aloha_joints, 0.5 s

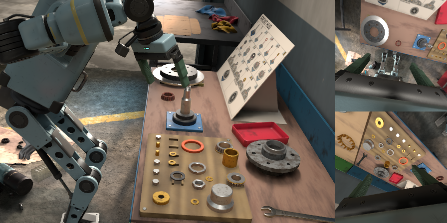R joints 83 108 -32 107 -70 86 -43, 380 -548 282, 38 9 -92, -72 65 -24, 110. L joints 160 20 -89 85 -51 107 -109, 426 73 407, 0 0 -100, 0 -100 0, 110. Torso joints 381. Base. Camera 346 -1474 654, 4 89 -45, 100 -1 7
[2.796, 0.351, -1.549, 1.480, -0.898, 1.872, -1.898, 1.00, 1.457, 1.892, -0.565, 1.868, -1.221, 1.496, -0.753, 1.00, 0.381, 0.000, 0.000, 0.000]

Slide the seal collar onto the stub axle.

[2.796, 0.351, -1.549, 1.479, -0.898, 1.873, -1.898, 1.00, 1.766, 1.745, -0.938, 1.834, -1.390, 1.469, -0.297, 1.00, 0.381, 0.000, 0.000, 0.000]
